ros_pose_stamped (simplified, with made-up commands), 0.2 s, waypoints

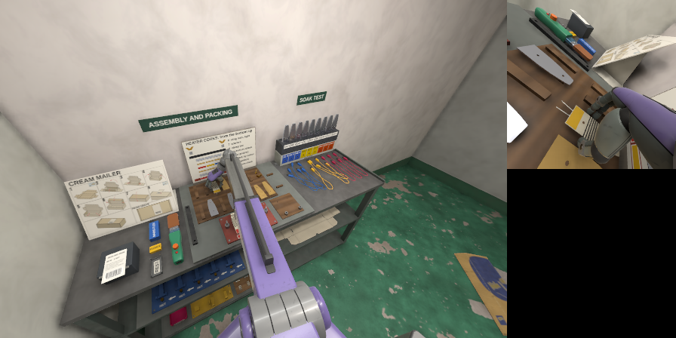R 778 -236 833, 1 2 -100, 28 96 2, 45, tips 15 18 121, 24 78 123, 6 77 123, -9 31 78, -18 32 70. Base. Camera 21 113 1618, 59 -52 -62, -66 -75 0
pose: {position: {x: 0.7778, y: -0.2361, z: 0.8327}, orientation: {x: 0.141, y: 0.990, z: 0.012, w: 0.003}}
gripper: {position: 0.0447}
thumb: {thumb_x: 0.0150, thumb_y: 0.0178, thumb_z: 0.1213}
index: {index_x: 0.0237, index_y: 0.0777, index_z: 0.1231}
middle: {middle_x: 0.0060, middle_y: 0.0773, middle_z: 0.1229}
ring: {ring_x: -0.0086, ring_y: 0.0313, ring_z: 0.0784}
little: {little_x: -0.0180, little_y: 0.0320, little_z: 0.0699}
base: {forward: 0.0000, left: 0.0000, turn_left: 0.000}

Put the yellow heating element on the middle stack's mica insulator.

pose: {position: {x: 0.7778, y: -0.2361, z: 0.8327}, orientation: {x: 0.141, y: 0.990, z: 0.014, w: 0.008}}
gripper: {position: 0.0241}
thumb: {thumb_x: 0.0158, thumb_y: 0.0245, thumb_z: 0.1209}
index: {index_x: 0.0236, index_y: 0.0714, index_z: 0.1221}
middle: {middle_x: 0.0060, middle_y: 0.0722, middle_z: 0.1219}
ring: {ring_x: -0.0086, ring_y: 0.0303, ring_z: 0.0744}
little: {little_x: -0.0170, little_y: 0.0315, little_z: 0.0674}
base: {forward: 0.0003, left: 0.0006, turn_left: -0.001}
